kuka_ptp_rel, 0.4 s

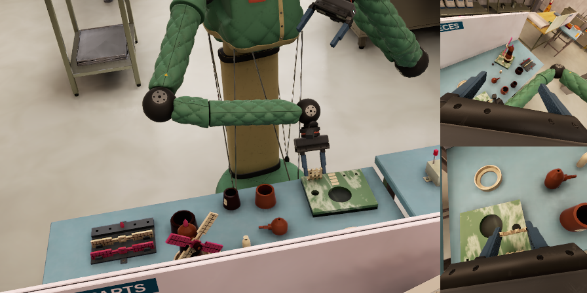R joints 62 33 -91 111 -154 84 94, 734 -49 111, 57 -10 -82, -17 -99 0, 51. L joints 56 21 -31 124 -113 88 19, 682 -36 596, 35 -74 -57, -85 -50 13, 110. Torso joints 840. Base. Camera 1935 -627 1269, -77 16 -61, 27 96 -8

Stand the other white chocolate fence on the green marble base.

R: PTP_REL {A1 -1.70, A2 -9.79, A3 -0.90, A4 -5.83, A5 -1.76, A6 3.30, A7 2.85}
R: GRIP(48.8)
L: PTP_REL {A1 -0.07, A2 0.02, A3 -0.02, A4 0.07, A5 -0.05, A6 -0.03, A7 0.00}
SET_torso({t1 0.9})
